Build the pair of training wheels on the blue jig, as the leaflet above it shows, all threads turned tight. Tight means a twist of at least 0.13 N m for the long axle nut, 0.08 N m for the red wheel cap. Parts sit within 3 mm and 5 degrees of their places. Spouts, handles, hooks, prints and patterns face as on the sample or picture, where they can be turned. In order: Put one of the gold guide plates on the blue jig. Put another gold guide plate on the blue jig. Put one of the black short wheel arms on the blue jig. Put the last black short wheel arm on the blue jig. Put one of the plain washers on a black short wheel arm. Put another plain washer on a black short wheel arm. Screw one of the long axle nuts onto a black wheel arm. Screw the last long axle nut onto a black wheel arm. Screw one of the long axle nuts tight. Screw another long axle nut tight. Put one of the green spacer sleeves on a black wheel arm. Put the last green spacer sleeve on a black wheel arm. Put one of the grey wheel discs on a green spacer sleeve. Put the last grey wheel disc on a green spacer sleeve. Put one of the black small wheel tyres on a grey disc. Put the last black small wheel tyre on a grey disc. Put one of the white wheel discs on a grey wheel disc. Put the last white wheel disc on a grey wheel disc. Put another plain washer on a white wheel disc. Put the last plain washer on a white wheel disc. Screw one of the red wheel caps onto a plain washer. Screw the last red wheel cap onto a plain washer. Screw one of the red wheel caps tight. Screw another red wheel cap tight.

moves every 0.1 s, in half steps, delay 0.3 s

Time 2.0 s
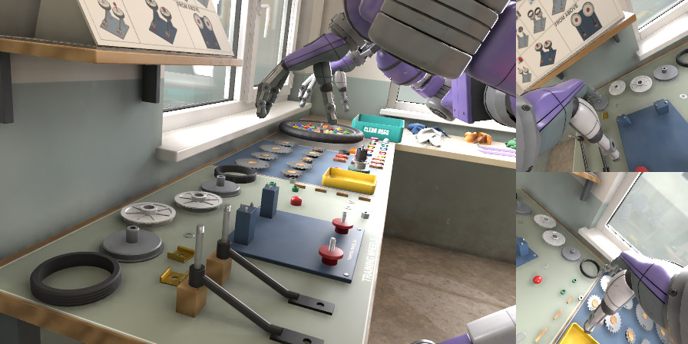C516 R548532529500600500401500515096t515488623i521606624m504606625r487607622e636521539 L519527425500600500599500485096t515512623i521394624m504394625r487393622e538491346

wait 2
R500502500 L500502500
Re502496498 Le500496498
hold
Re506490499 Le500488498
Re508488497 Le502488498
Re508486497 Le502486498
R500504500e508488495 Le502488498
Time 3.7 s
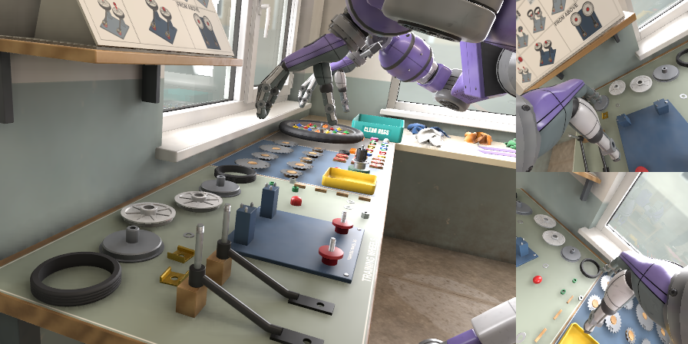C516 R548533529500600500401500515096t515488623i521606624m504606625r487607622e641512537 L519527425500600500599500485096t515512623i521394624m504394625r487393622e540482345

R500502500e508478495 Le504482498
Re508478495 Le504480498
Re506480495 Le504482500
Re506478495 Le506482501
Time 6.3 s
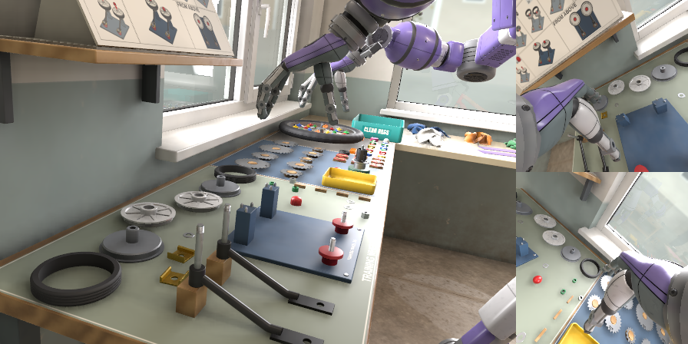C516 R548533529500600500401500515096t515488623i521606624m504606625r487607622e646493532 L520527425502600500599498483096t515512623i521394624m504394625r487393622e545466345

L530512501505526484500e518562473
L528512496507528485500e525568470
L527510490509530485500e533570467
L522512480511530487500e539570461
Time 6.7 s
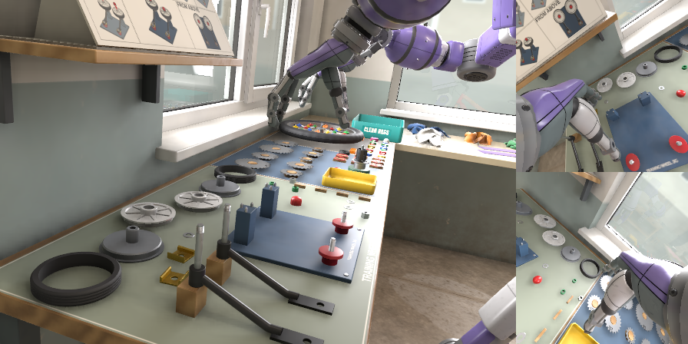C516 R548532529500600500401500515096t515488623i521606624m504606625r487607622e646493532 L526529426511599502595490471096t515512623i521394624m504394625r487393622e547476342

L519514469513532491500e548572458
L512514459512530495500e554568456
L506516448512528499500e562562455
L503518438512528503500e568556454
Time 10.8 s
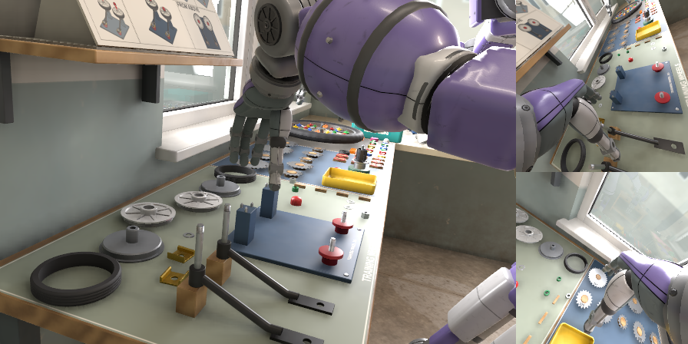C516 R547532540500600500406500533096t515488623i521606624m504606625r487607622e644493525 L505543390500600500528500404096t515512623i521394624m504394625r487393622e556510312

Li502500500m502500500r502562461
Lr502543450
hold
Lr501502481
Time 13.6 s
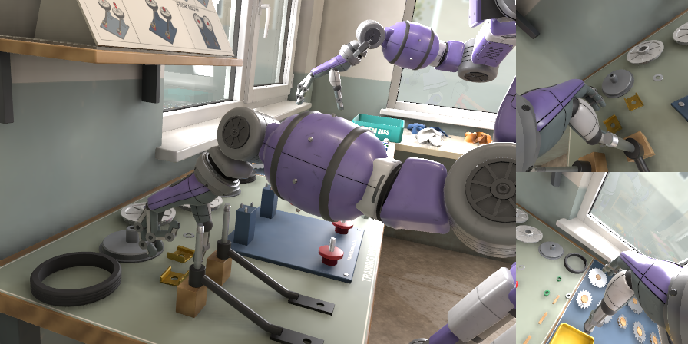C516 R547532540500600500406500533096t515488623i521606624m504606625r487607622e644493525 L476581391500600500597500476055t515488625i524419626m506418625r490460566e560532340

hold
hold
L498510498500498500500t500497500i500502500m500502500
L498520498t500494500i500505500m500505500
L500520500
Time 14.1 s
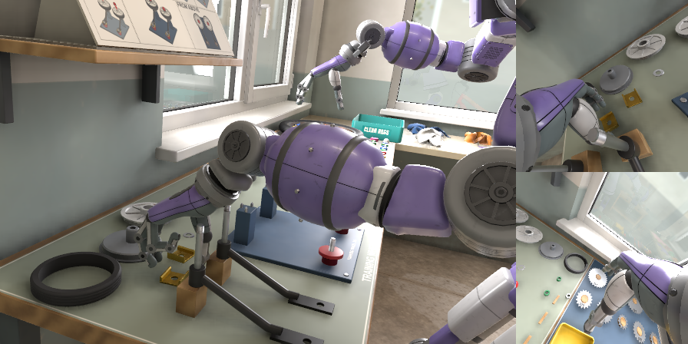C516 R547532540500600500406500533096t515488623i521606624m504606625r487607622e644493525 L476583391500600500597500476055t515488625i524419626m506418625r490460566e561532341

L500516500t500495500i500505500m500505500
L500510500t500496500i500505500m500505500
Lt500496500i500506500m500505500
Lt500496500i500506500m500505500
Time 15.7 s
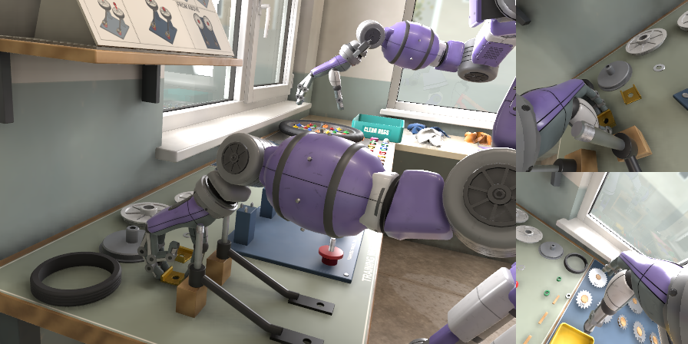C516 R547532540500600500406500533096t515488623i521606624m504606625r487607622e644493525 L476586391500600500597500477029t515476624i524433626m506432625r490460563e561533342

Lr500499497
L500498500
hold
L500496500r500499498
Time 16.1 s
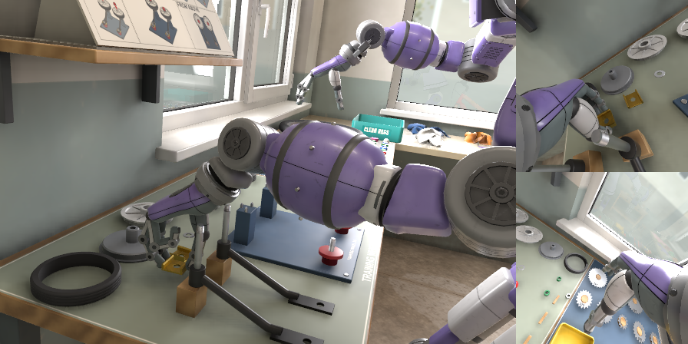C516 R547532540500600500406500533096t515488623i521606624m504606625r487607622e644493525 L476582391500600500597500477029t515477624i524433625m506432625r490460559e561532341

L500478500500504500500
L502456502500512500500
L507430507500520500500
L515414511500526500500
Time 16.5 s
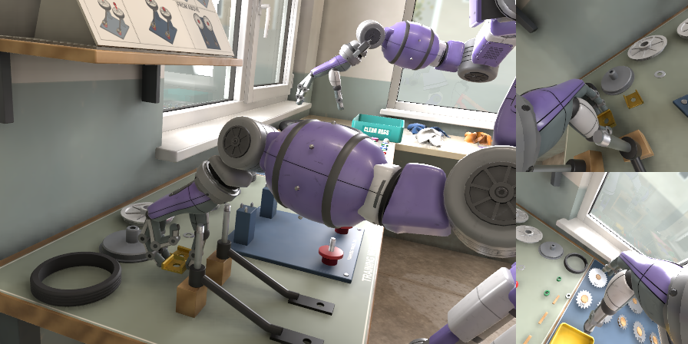C516 R547532540500600500406500533096t515488623i521606624m504606625r487607622e644493525 L476582391500600500597500477029t515477624i524433625m506432625r490458557e561532341

L525408518500530500500
L536416525500534500500
L545426534500536500500
L553442539500536498500
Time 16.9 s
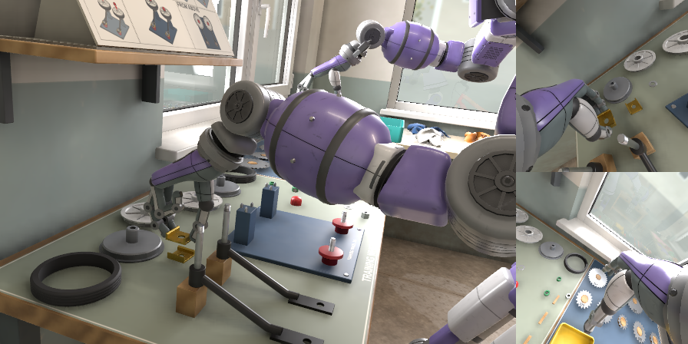C516 R547532540500600500406500533096t515488623i521606624m504606625r487607622e644493525 L478565392499600500592500462029t515477624i524433625m506432625r490458556e556528334

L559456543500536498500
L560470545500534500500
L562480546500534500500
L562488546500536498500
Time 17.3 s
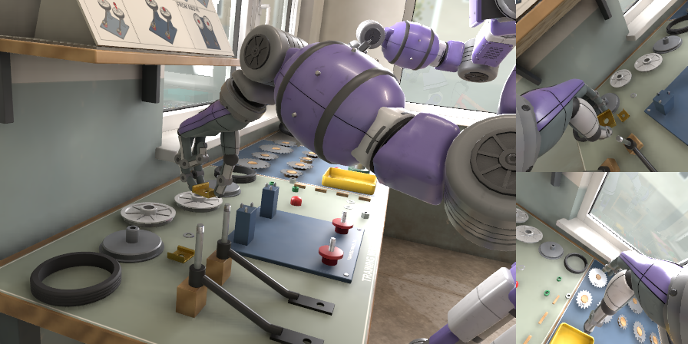C516 R547532540500600500406500533096t515488623i521606624m504606625r487607622e644493525 L487552399499600500581500441029t515477624i524433625m506432625r490458556e554525331

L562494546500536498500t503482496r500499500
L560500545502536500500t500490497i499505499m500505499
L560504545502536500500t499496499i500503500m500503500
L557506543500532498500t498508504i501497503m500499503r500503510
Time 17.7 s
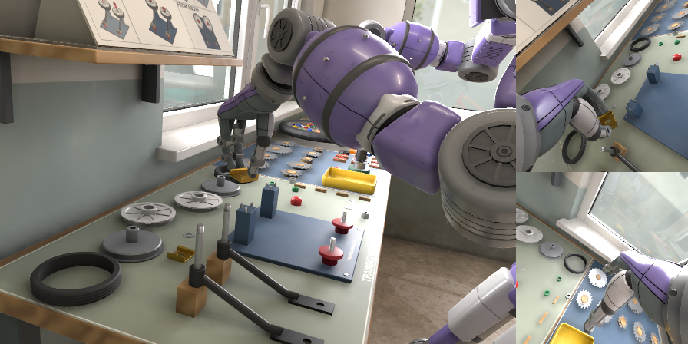C516 R547532540500600500406500533096t515488623i521606624m504606625r487607622e644493525 L502547410499600499560500420009t517464622i523441623m506438623r490458556e552524332

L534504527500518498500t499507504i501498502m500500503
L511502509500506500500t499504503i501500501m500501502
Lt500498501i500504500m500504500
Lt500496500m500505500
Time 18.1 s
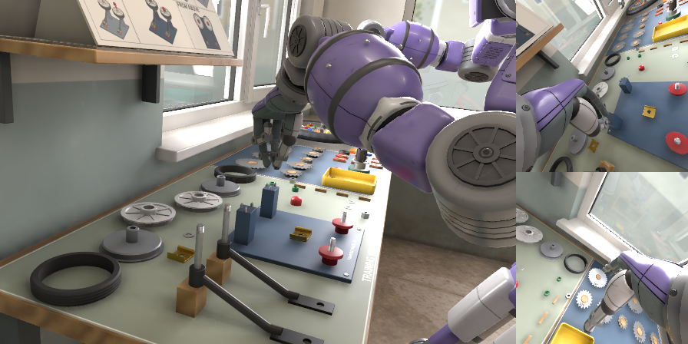C516 R547532540500600500406500533096t515488623i521606624m504606625r487607622e644493525 L513547419499600500541501409003t516460621i523443624m506441623r490458558e552525334

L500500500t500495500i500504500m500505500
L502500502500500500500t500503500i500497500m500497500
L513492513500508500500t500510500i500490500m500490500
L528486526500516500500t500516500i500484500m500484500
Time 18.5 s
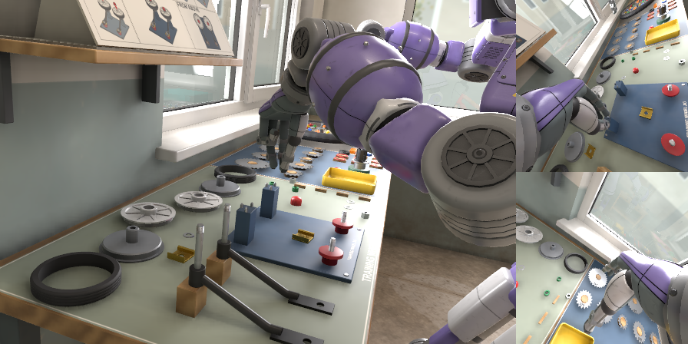C516 R547532540500600500406500533096t515488623i521606624m504606625r487607622e644493525 L514547420499600500538501408004t515463624i524444625m506443625r490460566e552525334

L541492538500526500500t500518500i500482500m500483500
L548508544500534500500t500518500i500482500m500483500
L545524542500536500500
L539534533500536498500i500494500
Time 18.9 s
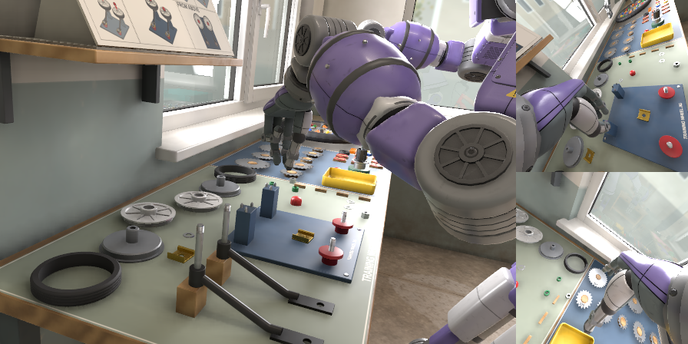C516 R547532540500600500406500533096t515488623i521606624m504606625r487607622e644493525 L518546424499600500531501405026t515473624i524433625m506433625r490460566e550526338

L528542524500536498500m500498500
L522548520500538500500
L515552515500536500500
L511558511500536498500
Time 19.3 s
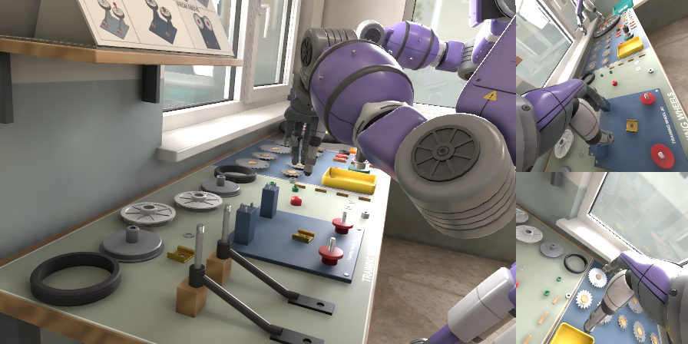C516 R547532540500600500406500533096t515488623i521606624m504606625r487607622e644493525 L527550431499600500508500400054t515487624i524418625m506419625r490460566e549527342

L507562507500536498500
L506564505500536500500
L504568502500534500500
L502566502500528500500
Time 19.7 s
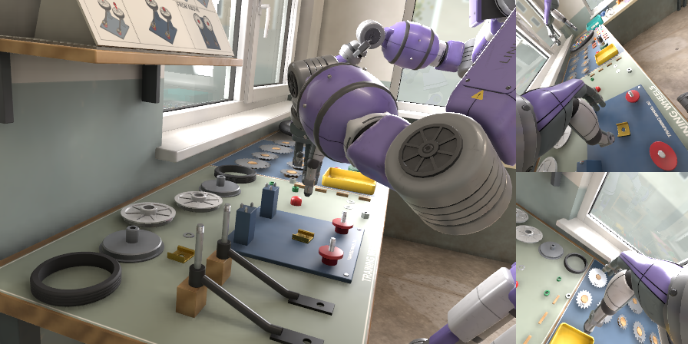C516 R547532540500600500406500533096t515488623i521606624m504606625r487607622e644493525 L530562435500600500480500402055t515488624i524418625m506418625r490460566e548527344

L500554500500518500500
L498534500
L500518500
hold
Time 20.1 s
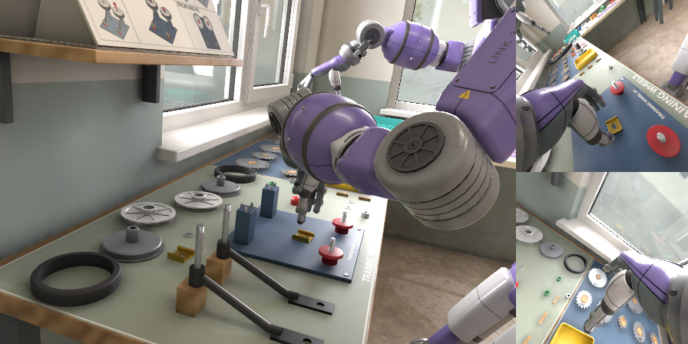C516 R547532540500600500406500533096t515488623i521606624m504606625r487607622e644493525 L531576436500600500456500410055t515488624i524418625m506418625r490460566e547528349

L500500500
hold
L500502500t500497500i500502500m500502500
L500510500500502500500t500494500i500505500m500505500
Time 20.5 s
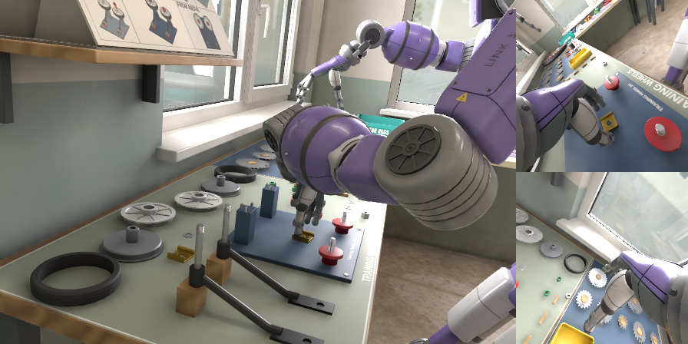C516 R547532540500600500406500533096t515488623i521606624m504606625r487607622e644493525 L531581436500600500454500411055t515488624i524418625m506418625r490460566e548528350

L500518500i500505500
L500520500t500496500i500505500m500505500
L500518500t500496500i500505500m500505500
Li500505500m500505500
L500504500t500496500i500505500m500505500
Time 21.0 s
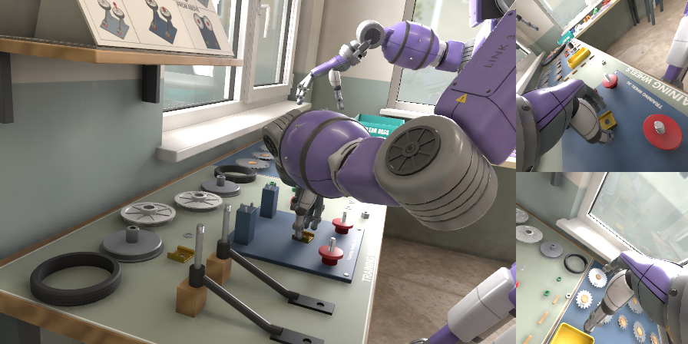C516 R547532540500600500406500533096t515488623i521606624m504606625r487607622e644493525 L531584436500600500453500412046t515483624i524423625m506423625r490460566e548529350

Lt500496500i500505500m500505500
Lt499496500i500505500m500505500
Lt500495500i500505500m500505500
Lt499500500i500505500m500505500
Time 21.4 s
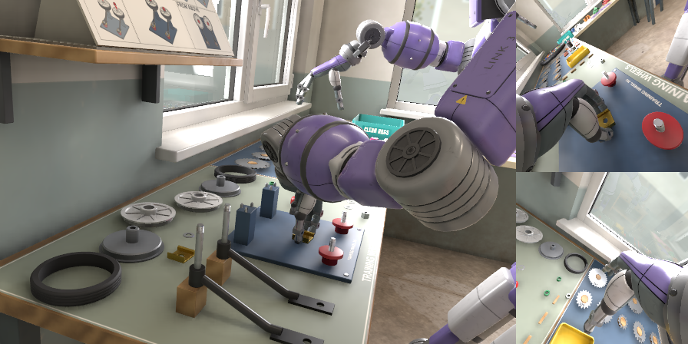C516 R547532540500600500406500533096t515488623i521606624m504606625r487607622e644493525 L531585436500600500453500412036t516480624i524429625m506429625r490460566e548529351

Lt500495499i500501499m500501499
Lt501488498i499503499m500503498r500499498
Lt501481495i499505498m500506497r500500497
L500500498t501481495i499507498m500507497r500500497
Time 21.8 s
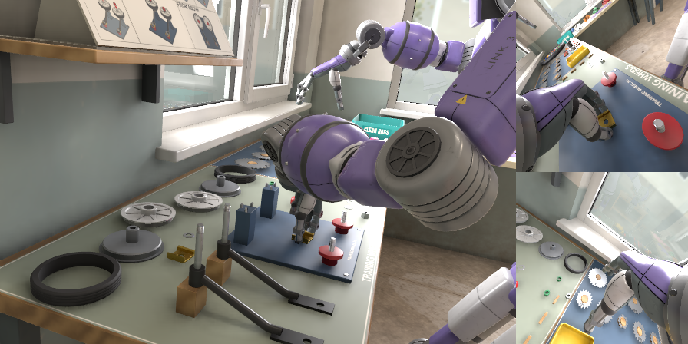C516 R547532540500600500406500533096t515488623i521606624m504606625r487607622e644493525 L531585436500600500453500412032t515480625i524434625m506434626r490460566e548529351

L500490500t501482496i499509498m500509497r500500497
L500478500r500500497
L500474500r500500497
L500476500m499509497r500499497
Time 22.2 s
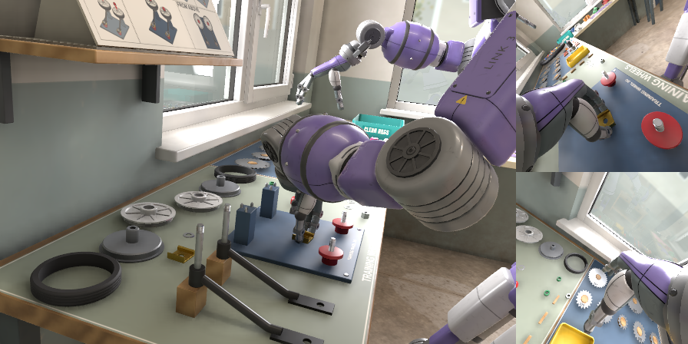C516 R547533540500600500406500533096t515488623i521606624m504606625r487607622e644493525 L531585436500600500453500412029t515476624i524432625m507432625r490460562e548529350

hold
L500494500r500499497
hold
hold
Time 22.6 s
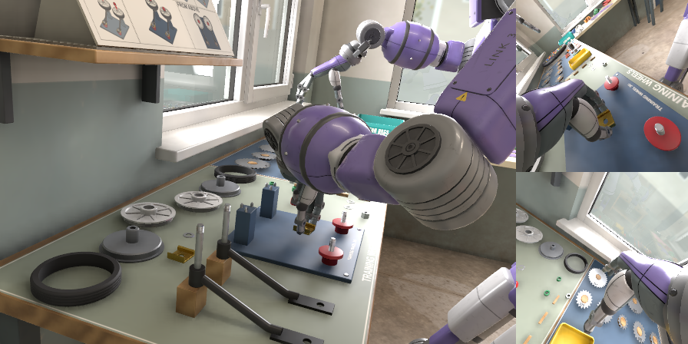C516 R547532540500600500406500533096t515488623i521606624m504606625r487607622e644493525 L531580436500600500453500412029t515477624i524433625m506433625r490459558e547528349

L504482502500498500500r500499499
L513462509500496500500
L536454523500490500500
L559460535500486500500
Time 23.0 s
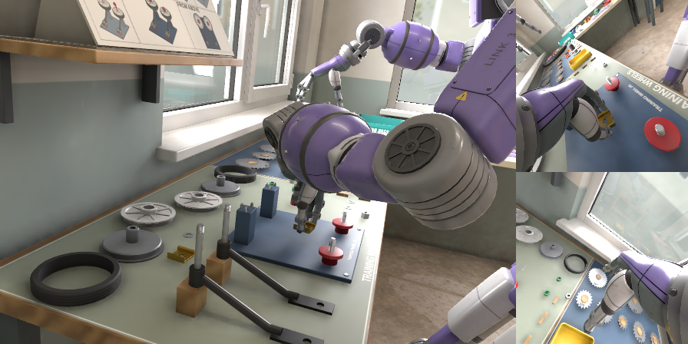C516 R547532540500600500406500533096t515488623i521606624m504606625r487607622e644493525 L531580436500600500453500412029t515477624i524433625m506433625r490458556e547528349

L573474542502486500500
L574484547502486500500
L563496540500490500500
L548504528500494498500
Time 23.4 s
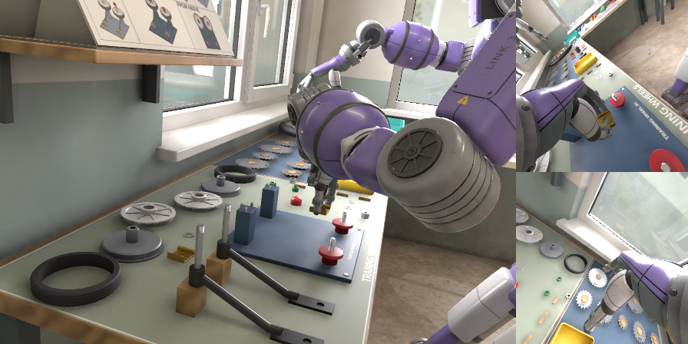C516 R547532540500600500406500533096t515488623i521606624m504606625r487607622e644493525 L540571441500600500460500408029t515477624i524433625m506433625r490457556e549529350

L527512516
L509516507
L502512500
hold
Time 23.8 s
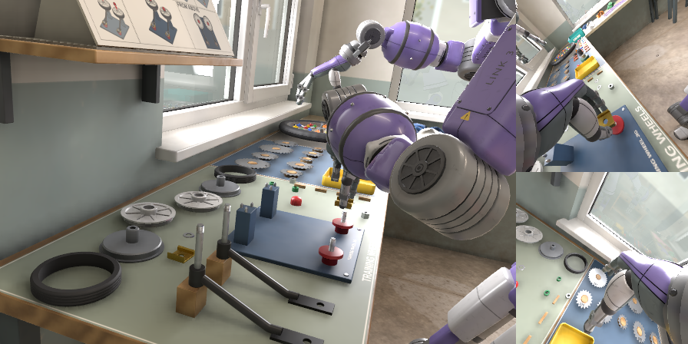C516 R547532540500600500406500533096t515488623i521606624m504606625r487607622e644493525 L553571449500600500467501406029t515477624i524433625m506433625r490457556e555534356

L500500500
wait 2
L500502500
L500506500
L500510500
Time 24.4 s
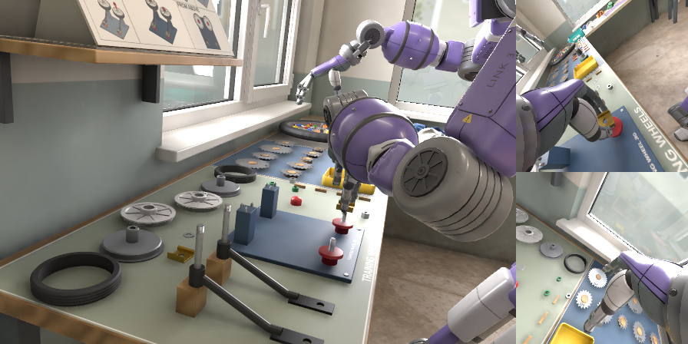C516 R547532540500600500406500533096t515488623i521606624m504606625r487607622e644493525 L553572449501600501466501406029t515477624i524433625m506433625r490457556e556534356

L500514500
L500520500
L500524500
L500524500500498500500
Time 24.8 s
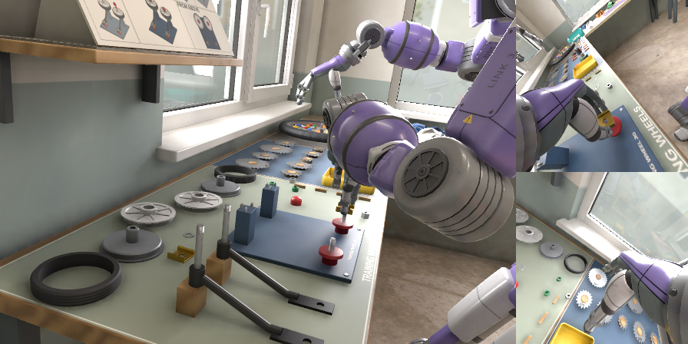C516 R547532540500600500406500533096t515488623i521606624m504606625r487607622e644493525 L553574450501600501466501406029t515477624i524433625m506433625r490457556e556534356

L500522500
L500512500
L500504500
hold
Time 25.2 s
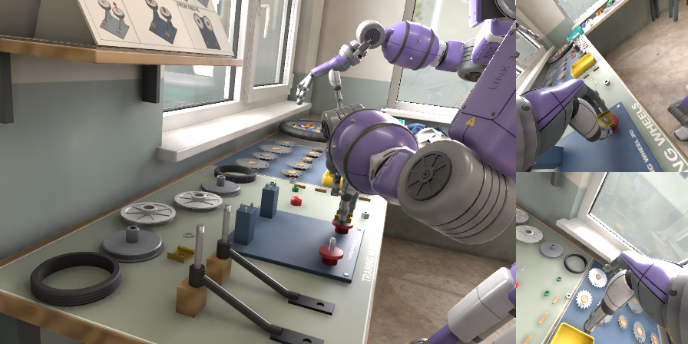C516 R547532540500600500406500533096t515488623i521606624m504606625r487607622e644493525 L553580450501600500467501406029t515477624i524433625m506433625r490457556e558535356

hold
Lt501491498i499504499m500504499
Lt501500500i500501500m500501500
Lt500501500i500499500m500499500
L500498500t500501500i500498500m500498500
L500482500t500501500i500497500m500497500e502502502
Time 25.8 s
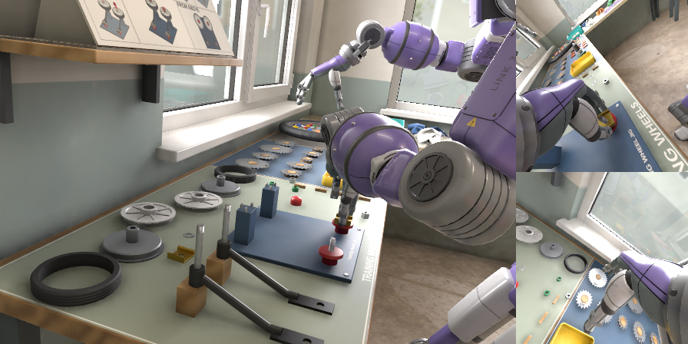C516 R547532540500600500406500533096t515488623i521606624m504606625r487607622e644493525 L553580450501600500467501406030t515477624i524433625m506433625r490457556e558535356

L498462498t500502500i500497500m500497500
L497436488t500508500i500491500m500491500r500501504
L490416475500502500500t500509500i500489500m500489500r500501505
L480416456m500491500r500501505
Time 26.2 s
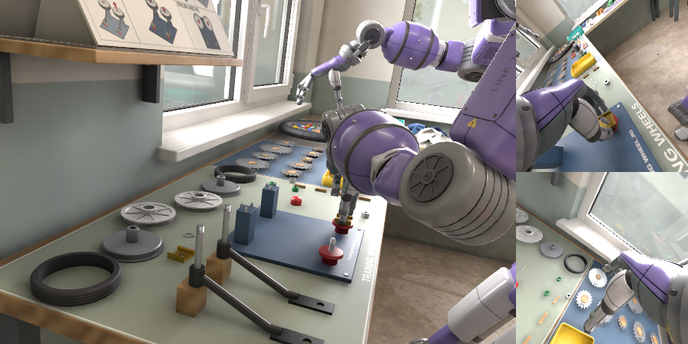C516 R547533540500600500406500533096t515488623i521606624m504606625r487607622e644493525 L553577449501600501467501406035t515479624i524430625m506430625r490457556e558535356

L467426439498502500500r500501505
L452442428t500501500r500501505
L440458425500502500500
L430476428500504500500
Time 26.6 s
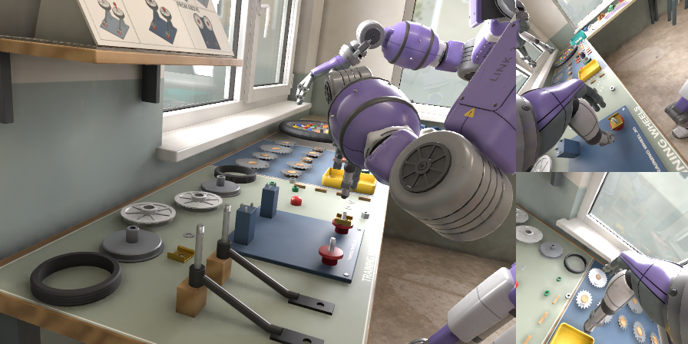C516 R547532540500600500406500533096t515488623i521606624m504606625r487607622e644493525 L550560442500600501466501406054t515488624i524419625m506419625r490459561e553532352

L418492431r500500501
L413508440498502500500
L408518448498504500500
L405526456
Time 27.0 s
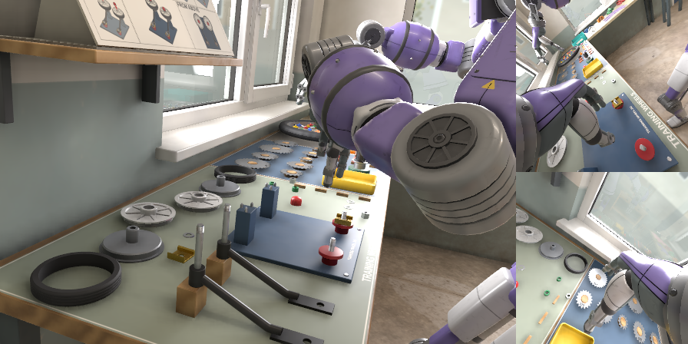C516 R547532540500600500406500533096t515488623i521606624m504606625r487607622e644493525 L534553424500600501464501407055t515489624i524419625m506418625r490460566e546522336

L403534462500502500500
L404540470
L406544478500502502500
L407548484500504502500
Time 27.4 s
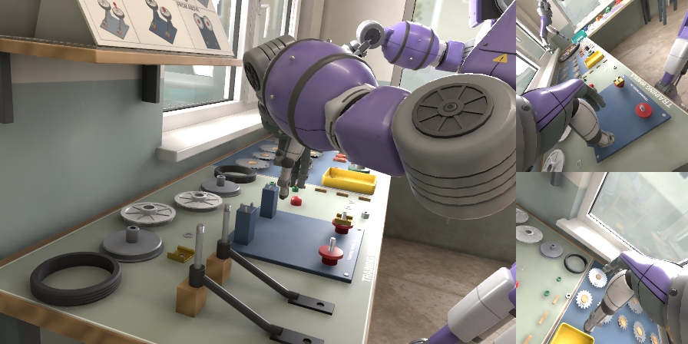C516 R547532540500600500406500533096t515488623i521606624m504606625r487607622e644493525 L516557415500600500462500407055t515489624i524419625m506418625r490460566e543518332

L409552488
L410554492
L412556496
L426552500498502502500
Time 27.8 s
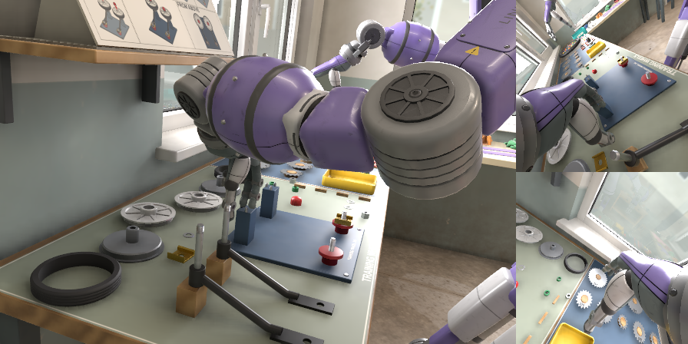C516 R547532540500600500406500533096t515488623i521606624m504606625r487607622e644493525 L496567410501600501460501408055t515489624i524419625m506418625r490460566e538517338

L444544503
L466534503
L484526503
L494516499
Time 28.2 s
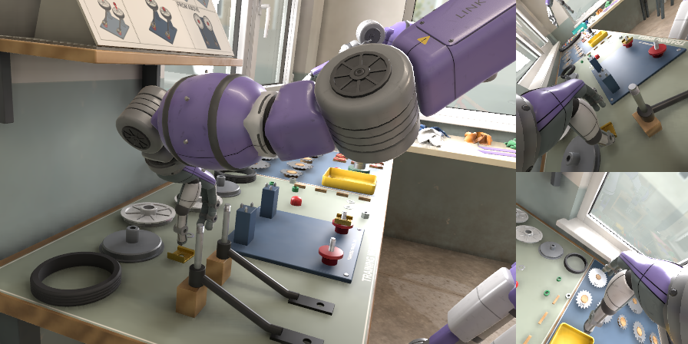C516 R547532540500600500406500533096t515488623i521606624m504606625r487607622e644493525 L478579409501600501459501409055t515489624i524419625m506418625r490460566e527512358

hold
L498500500500500502500
L500500500
hold
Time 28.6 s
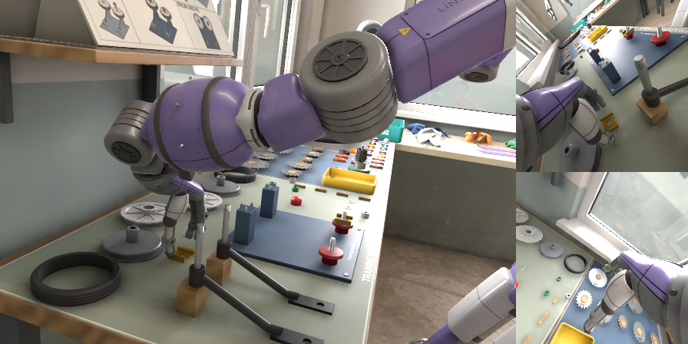C516 R547532540500600500406500533096t515488623i521606624m504606625r487607622e644493525 L476583409500600500459500409055t515489624i524419625m506418625r490460566e526510363

hold
L500512500t500497500i500503500m500503500
L500522500t500495500i500505500m500505500
L500522500t500495500i500505500m500505500
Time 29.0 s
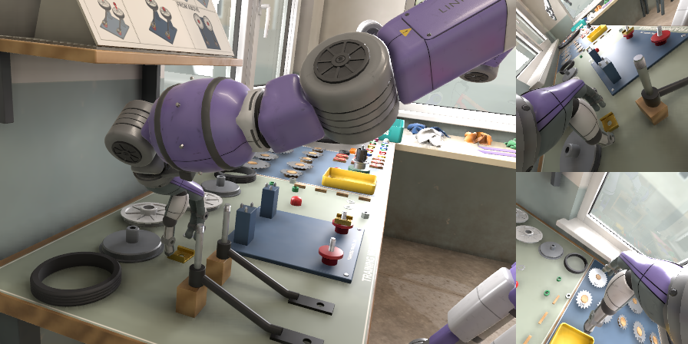C516 R547532540500600500406500533096t515488623i521606624m504606625r487607622e644493525 L476583409500600500459500409055t515489624i524419625m506418625r490460566e526511363

L500516500t500496500i500505500m500505500
L500510500t500496500i500505500m500505500
Lt500496500i500505500m500505500
Lt500496500i500505500m500505500
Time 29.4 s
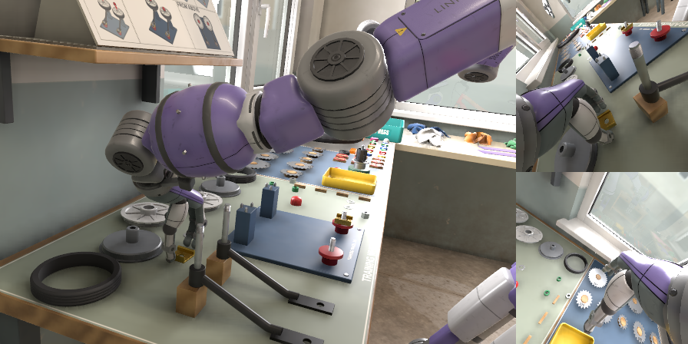C516 R547532540500600500406500533096t515488623i521606624m504606625r487607622e644493525 L476587409500600500459500409045t515484625i524424625m506424625r490460566e525510367

Lt500496500i500505500m500505500
Lt499495500i500505500m500505500
Lt499495500i500505500m500505500
Lt500497499i500502499m500501499
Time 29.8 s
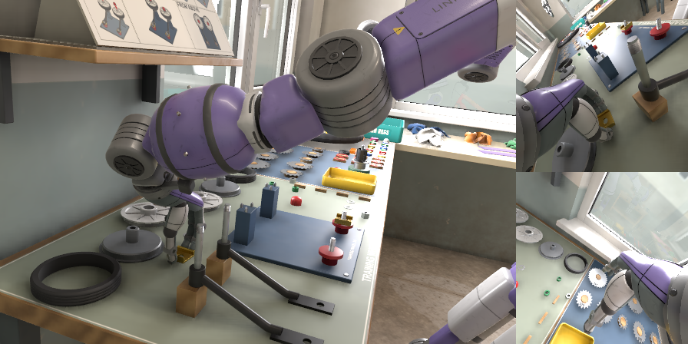C516 R547532540500600500406500533096t515488623i521606624m504606625r487607622e644493525 L476587409500600500459500409035t516480625i524430625m506430625r490460566e525510367

L500502500t501490498i499504499m500504498r500500498
Lt502483496i499506498m500507497r500500497
L500498500t502482496i499508498m500508497
L500488500t502482496i499509498m499509497r500500497
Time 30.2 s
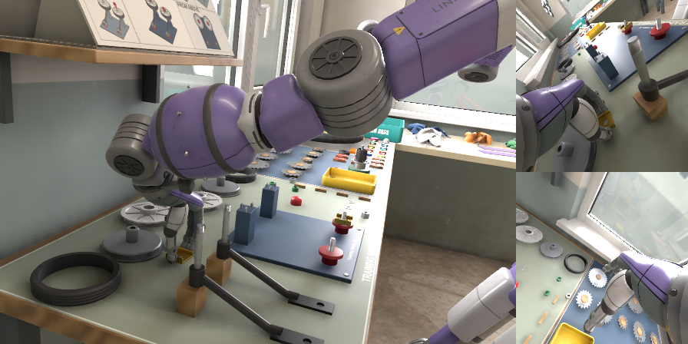C516 R547532540500600500406500533096t515488623i521606624m504606625r487607622e644493525 L476587409500600500459500409031t515478624i524433625m506432625r490460566e525510367

L500478500r500500497
L500474500
L500478500500498498500r500500497
L500486500
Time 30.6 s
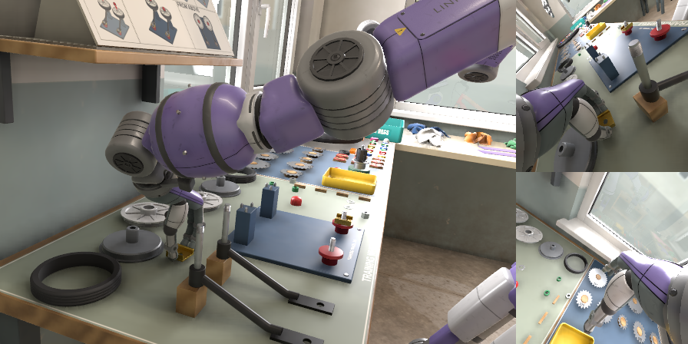C516 R547532540500600500406500533096t515488623i521606624m504606625r487607622e644493525 L475585409499600500459500409029t515477624i524433625m506433625r490459561e526510365

L500496500500500500500
Lr500499498
hold
L504496500
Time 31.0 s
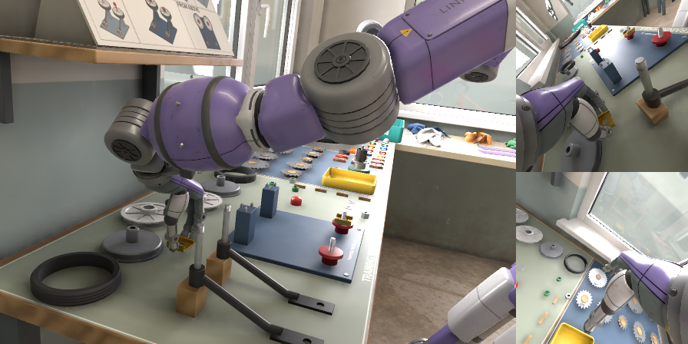C516 R547532540500600500406500533096t515488623i521606624m504606625r487607622e644493525 L475582409500600500460500408029t515477624i524433625m506433625r490459559e526511362

L516484501r500499499
L534472501
L560458501
L578450503500498498500
L588446504
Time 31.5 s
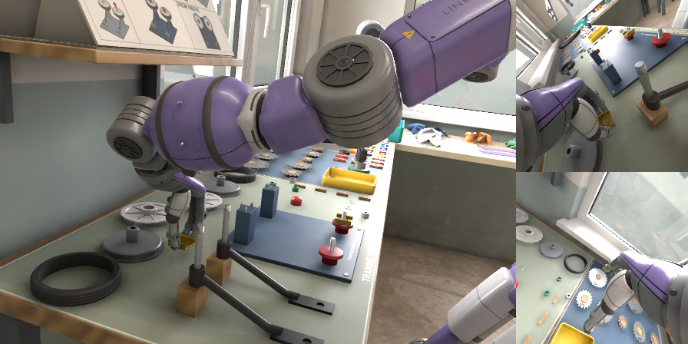C516 R547533540500600500406500533096t515488623i521606624m504606625r487607622e644493525 L478580410500600500460500408029t515477624i524433625m506433625r490458557e529513356

L592446506502498498500
L592448506502496498500
L592448506
L592450506502498498500
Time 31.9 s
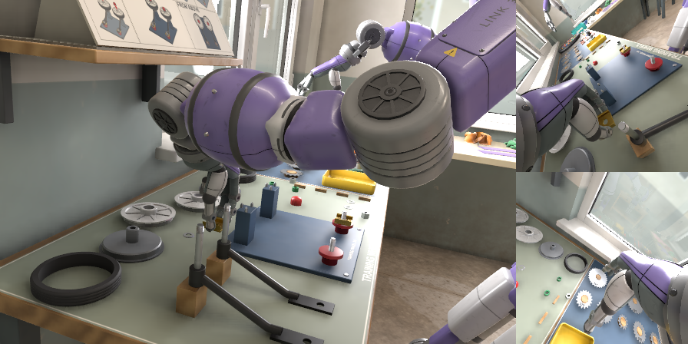C516 R547532540500600500406500533096t515488623i521606624m504606625r487607622e644493525 L495569410500600500461499408029t515477624i524433625m506433625r490458556e538518340

L594454506502498498500
L596458506500496498500
L598464506
L594482508500498498500
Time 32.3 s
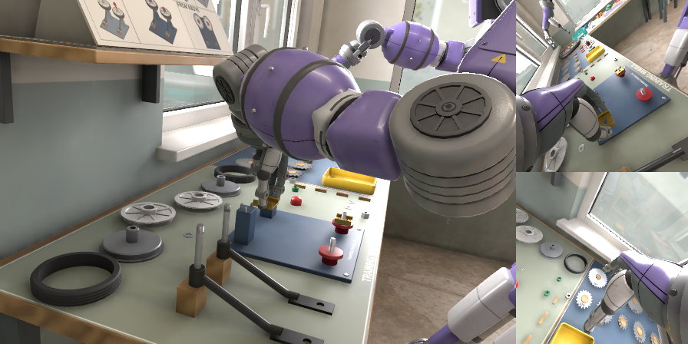C516 R547532540500600500406500533096t515488623i521606624m504606625r487607622e644493525 L512559411500600500463500407029t515477624i524433625m506433625r490458556e543518332

L582504507
L556538505502498498500
L532568503
L512578503
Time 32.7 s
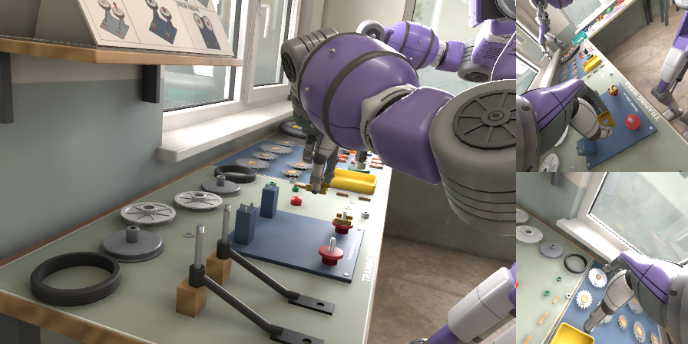C516 R547532540500600500406500533096t515488623i521606624m504606625r487607622e644493525 L535552413500600500466500406029t515477624i524433625m506433625r490458556e551519325

L502570502500500500500
L500552500
L500534498
L500516500
